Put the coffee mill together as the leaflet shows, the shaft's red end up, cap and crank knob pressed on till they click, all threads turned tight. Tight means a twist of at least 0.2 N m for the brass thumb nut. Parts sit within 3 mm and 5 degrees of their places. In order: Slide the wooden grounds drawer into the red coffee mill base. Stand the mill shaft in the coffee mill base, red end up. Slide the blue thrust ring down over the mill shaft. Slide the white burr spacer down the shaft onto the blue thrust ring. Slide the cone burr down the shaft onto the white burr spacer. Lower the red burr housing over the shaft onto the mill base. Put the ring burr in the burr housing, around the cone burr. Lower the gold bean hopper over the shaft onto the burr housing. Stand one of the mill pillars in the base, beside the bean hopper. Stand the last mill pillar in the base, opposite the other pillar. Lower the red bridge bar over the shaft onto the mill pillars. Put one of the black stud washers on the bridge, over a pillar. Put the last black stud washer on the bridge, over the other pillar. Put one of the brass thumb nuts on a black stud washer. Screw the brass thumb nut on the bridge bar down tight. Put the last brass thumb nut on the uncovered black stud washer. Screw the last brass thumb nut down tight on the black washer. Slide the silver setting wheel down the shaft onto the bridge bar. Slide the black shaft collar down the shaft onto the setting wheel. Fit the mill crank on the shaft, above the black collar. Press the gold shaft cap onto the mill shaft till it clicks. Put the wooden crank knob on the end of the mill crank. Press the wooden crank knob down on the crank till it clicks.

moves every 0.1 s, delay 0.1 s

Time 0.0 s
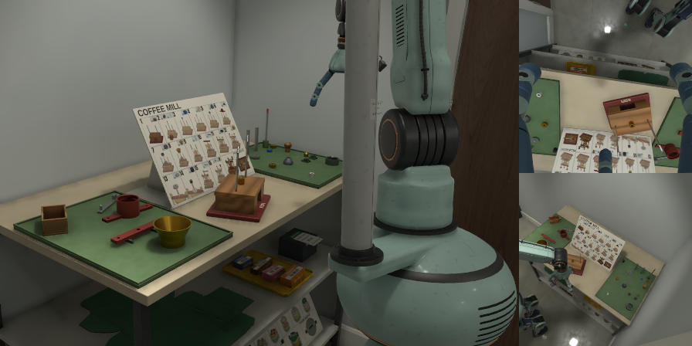C519 R558562587500600500418500443142t500418647i571541647m429541647e570467508

hold
B503501505
B510505518
B520510534
B528515549
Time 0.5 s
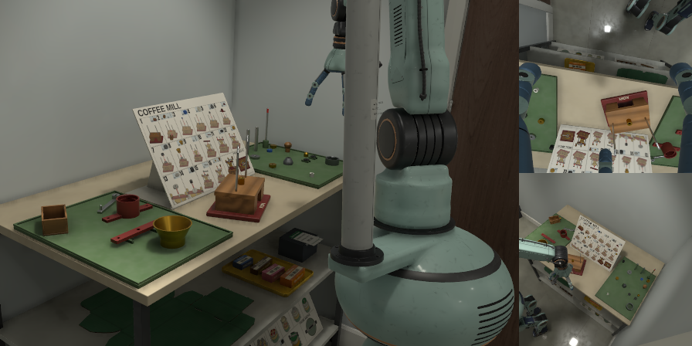C519 R550562588499600501421500439142t500418647i571541647m429541647e565467510

B534518560
B537520565
B537520565
B534519561
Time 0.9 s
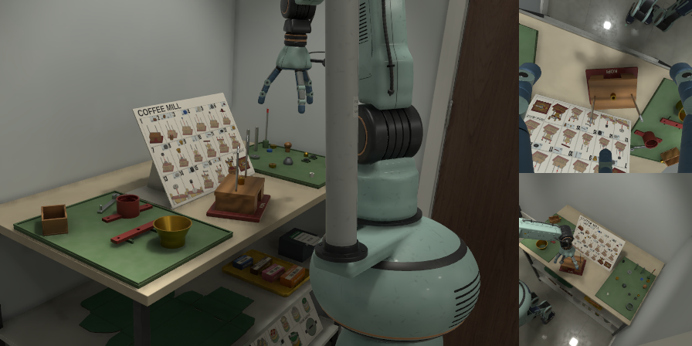C519 R515562590500600500434500425142t500418647i571541647m429541647e545467515

B529516552
B522511538
B512506521
hold
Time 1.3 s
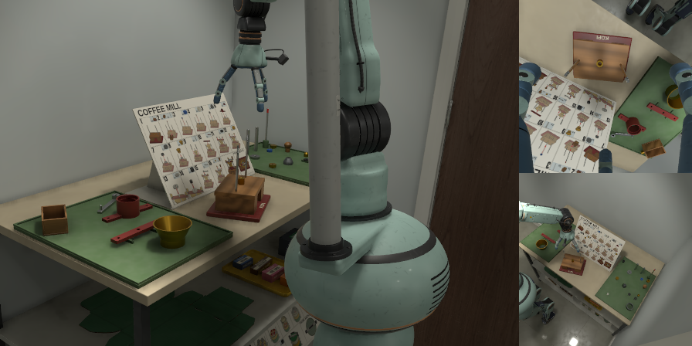C519 R492562586500600500444500417142t500418647i571541647m429541647e532467516

hold
hold
hold
hold
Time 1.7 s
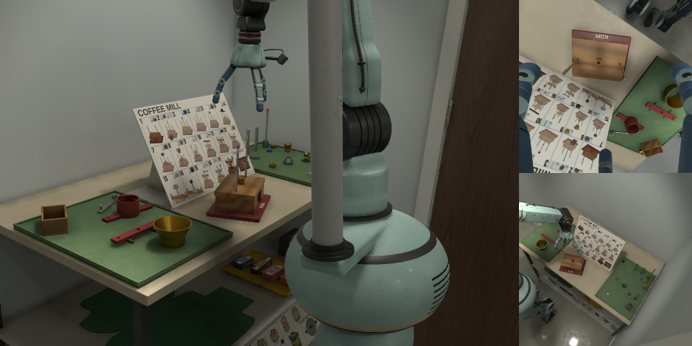C519 R494562586500600500443500418142t500418647i571541647m429541647e533467516

hold
hold
R494495497t500504500i496498500m504498500
R486491493500502500500t500512500i490494500m510494500
